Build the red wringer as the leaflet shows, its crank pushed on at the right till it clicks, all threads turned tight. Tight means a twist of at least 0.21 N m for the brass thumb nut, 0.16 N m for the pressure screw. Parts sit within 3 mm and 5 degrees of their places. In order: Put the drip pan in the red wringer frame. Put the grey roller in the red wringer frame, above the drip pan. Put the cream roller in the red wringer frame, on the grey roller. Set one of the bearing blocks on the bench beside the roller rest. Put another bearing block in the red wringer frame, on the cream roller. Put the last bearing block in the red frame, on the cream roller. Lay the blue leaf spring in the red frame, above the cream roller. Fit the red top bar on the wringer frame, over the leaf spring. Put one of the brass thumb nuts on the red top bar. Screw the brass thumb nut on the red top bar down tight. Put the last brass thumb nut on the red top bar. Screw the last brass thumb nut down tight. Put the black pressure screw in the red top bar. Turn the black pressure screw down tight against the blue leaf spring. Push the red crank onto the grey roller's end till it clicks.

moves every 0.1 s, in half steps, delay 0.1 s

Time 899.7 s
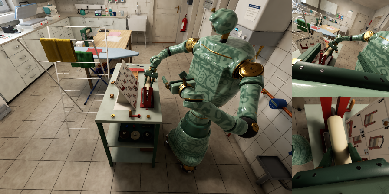C540 R505676493473584453405469500044e557632581 L537597408481507598598490519110e612626346

R504506501
hold
hold
hold
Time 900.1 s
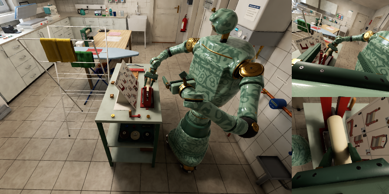C540 R505678493472583452405469501044e558633581 L537597408481507598598490519110e612626346

R503504500501500499516
hold
hold
R501500501
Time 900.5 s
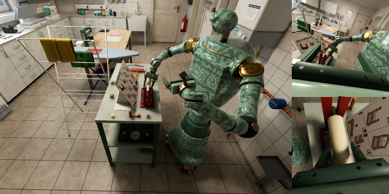C540 R505679493473583452405470501060e558634580 L537597408481507598598490519110e612626346

R503496503
R504472510
R509444517e498466520
R510418518e493450524
